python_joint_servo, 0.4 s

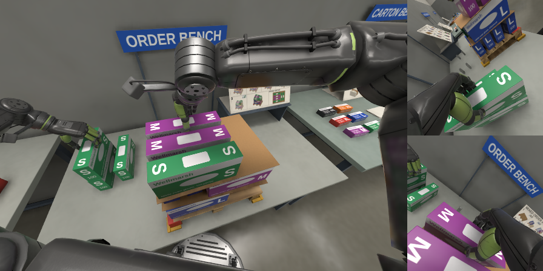R joints 117 7 -92 104 80 -73 77, 405 118 378, 0 1 -100, 90 43 1, 56, tips 15 12 125, 21 82 126, 4 83 125, -13 83 122, -27 82 111. L joints 80 83 -89 63 130 -81 -92, 392 553 198, 0 0 -100, -41 91 0, 46, tips 16 -17 124, 21 -78 125, 4 -78 125, -12 -78 122, -28 -86 110. Torso joints 408. Base. Camera 102 16 656, 67 9 -73, 14 -99 0
right.servo_j([2.046, 0.130, -1.610, 1.820, 1.399, -1.274, 1.340])
right.gripper.move(0.056)
right.move_thumb(0.015, 0.012, 0.125)
right.move_index(0.021, 0.082, 0.126)
right.move_middle(0.004, 0.083, 0.125)
right.move_ring(-0.013, 0.083, 0.122)
right.move_little(-0.027, 0.082, 0.111)
left.servo_j([1.399, 1.455, -1.548, 1.107, 2.268, -1.416, -1.600])
left.gripper.move(0.046)
left.move_thumb(0.016, -0.017, 0.124)
left.move_index(0.021, -0.078, 0.125)
left.move_middle(0.004, -0.078, 0.125)
left.move_ring(-0.012, -0.078, 0.122)
left.move_little(-0.028, -0.086, 0.110)
torso.move(0.408)
base.move(0.000, 0.000, 0.000)

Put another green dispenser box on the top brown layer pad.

right.servo_j([2.071, 0.140, -1.575, 1.799, 1.442, -1.300, 1.303])
right.gripper.move(0.064)
right.move_thumb(0.014, 0.005, 0.125)
right.move_index(0.021, 0.088, 0.126)
right.move_middle(0.004, 0.088, 0.125)
right.move_ring(-0.013, 0.089, 0.122)
right.move_little(-0.027, 0.088, 0.109)
left.servo_j([1.434, 1.466, -1.519, 1.125, 2.240, -1.454, -1.557])
left.gripper.move(0.032)
left.move_thumb(0.018, -0.050, 0.114)
left.move_index(0.020, -0.058, 0.121)
left.move_middle(0.005, -0.067, 0.123)
left.move_ring(-0.012, -0.072, 0.121)
